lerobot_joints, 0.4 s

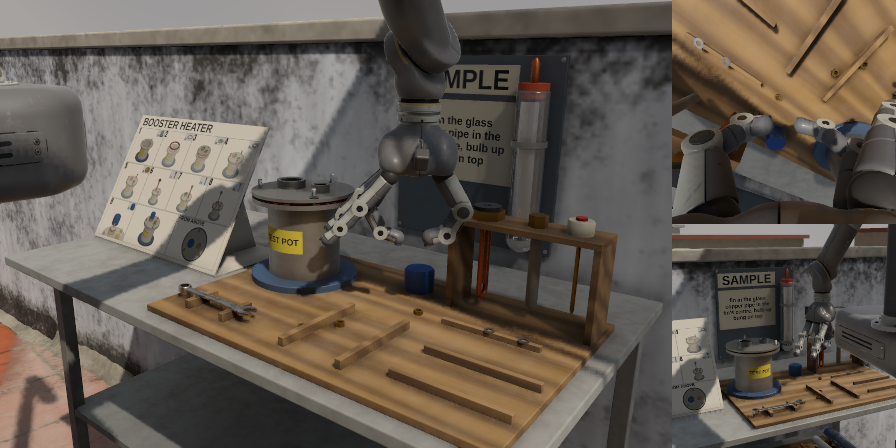R joints 17 51 19 94 -35 46 -128, 643 -25 129, -1 1 -100, -64 77 1, 25, tips 0 -25 158, 30 123 159, 0 23 161, -30 125 157. Torso joints 907. Base. Camera -30 -565 385, 67 70 -26, 72 -69 0
{"j1.pos": 16.5, "j2.pos": 50.6, "j3.pos": 18.9, "j4.pos": 94.3, "j5.pos": -34.6, "j6.pos": 45.7, "j7.pos": -127.6, "grip.pos": 16, "thumb_x.pos": 0.0, "thumb_y.pos": -25.0, "thumb_z.pos": 158.1, "index_x.pos": 30.3, "index_y.pos": 122.6, "index_z.pos": 159.0, "middle_x.pos": 0.0, "middle_y.pos": 23.4, "middle_z.pos": 160.5, "ring_x.pos": -30.3, "ring_y.pos": 124.7, "ring_z.pos": 156.8, "t1.pos": 906.5, "forward.pos": 0.0, "left.pos": 0.0, "turn_left.pos": 0.0}

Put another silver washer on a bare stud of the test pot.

{"j1.pos": 19.7, "j2.pos": 59.1, "j3.pos": 12.2, "j4.pos": 85.5, "j5.pos": -28.7, "j6.pos": 43.1, "j7.pos": -117.1, "grip.pos": 17, "thumb_x.pos": 0.0, "thumb_y.pos": -24.9, "thumb_z.pos": 158.1, "index_x.pos": 30.3, "index_y.pos": 124.4, "index_z.pos": 157.2, "middle_x.pos": 0.0, "middle_y.pos": 23.5, "middle_z.pos": 160.4, "ring_x.pos": -30.3, "ring_y.pos": 124.2, "ring_z.pos": 157.4, "t1.pos": 906.5, "forward.pos": 0.1, "left.pos": 0.0, "turn_left.pos": 0.0}
